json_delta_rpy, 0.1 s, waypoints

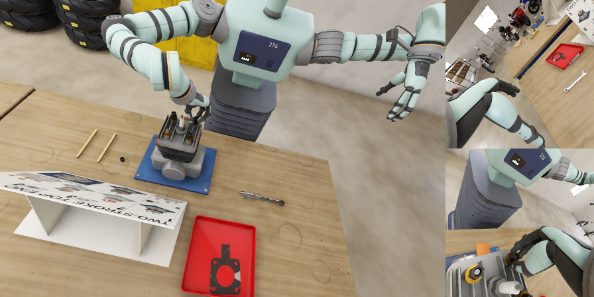R 454 -167 226, 2 -4 -100, -57 82 -5, 9, tips 7 29 104, 21 50 106, 5 51 106. L 391 329 397, 0 0 -100, -100 0 0, 81, tips 13 10 103, 18 -89 104, 3 -90 105. Base. Camera 871 -115 665, -60 8 -79, -14 97 20

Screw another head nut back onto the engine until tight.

{"right": {"position": {"x": 0.0, "y": 0.0, "z": 4.0}, "rotation": {"roll": 0.0, "pitch": 0.0, "yaw": 0.3}, "grip": 0.23, "thumb": {"thumb_x": 2.0, "thumb_y": -6.0, "thumb_z": 1.0}, "index": {"index_x": 0.0, "index_y": 7.0, "index_z": 0.0}, "middle": {"middle_x": 0.0, "middle_y": 6.0, "middle_z": 0.0}}, "left": {"position": {"x": 0.5, "y": 0.2, "z": -0.3}, "rotation": {"roll": 0.1, "pitch": 0.0, "yaw": 0.0}}, "base": {"forward": 0.5, "left": 0.2, "turn_left": 0.0}}
